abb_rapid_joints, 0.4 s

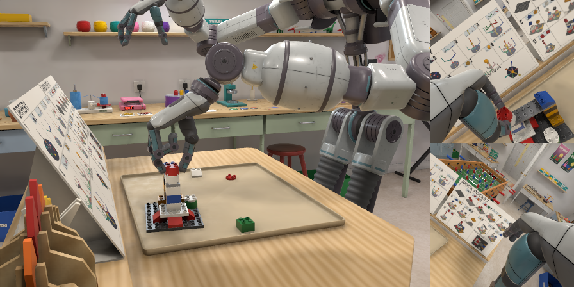R joints 66 57 -34 120 55 -94 43, 648 -301 427, 0 0 -100, 100 0 0, 119, tips 21 -14 152, 30 130 154, 6 130 155. L joints 50 44 -38 92 46 -63 16, 773 298 141, 0 0 -100, -97 24 -1, 13, tips 22 -34 152, 23 -79 154, 9 -56 78. Torso joints 544. Camera 1064 1140 390, -42 -88 -22, -90 43 -1
T_ROB_R: MoveAbsJ [65.9,56.8,-34.3,119.5,55.4,-94.0,42.8], vmax, fine, tool0;
T_ROB_R: g_MoveTo 119.0;
T_ROB_R: Set_thumb [21.3,-13.6,151.9];
T_ROB_R: Set_index [29.9,129.6,153.6];
T_ROB_R: Set_middle [5.7,130.3,154.5];
T_ROB_L: MoveAbsJ [50.1,44.2,-38.0,92.3,45.7,-63.3,16.0], vmax, fine, tool0;
T_ROB_L: g_MoveTo 12.9;
T_ROB_L: Set_thumb [21.6,-34.1,152.4];
T_ROB_L: Set_index [23.4,-79.3,154.4];
T_ROB_L: Set_middle [8.8,-55.5,78.5];
Set_torso [543.7];

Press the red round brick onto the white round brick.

T_ROB_R: MoveAbsJ [66.2,56.8,-34.2,119.6,55.5,-94.1,42.9], vmax, fine, tool0;
T_ROB_R: Set_thumb [21.2,-13.5,151.9];
T_ROB_R: Set_index [30.0,129.5,153.6];
T_ROB_R: Set_middle [5.7,130.2,154.5];
T_ROB_L: MoveAbsJ [49.9,44.6,-37.8,93.0,45.6,-63.4,16.4], vmax, fine, tool0;
T_ROB_L: g_MoveTo 13.0;
T_ROB_L: Set_thumb [21.6,-33.1,152.5];
T_ROB_L: Set_index [23.5,-79.3,154.2];
T_ROB_L: Set_middle [8.8,-55.5,78.4];
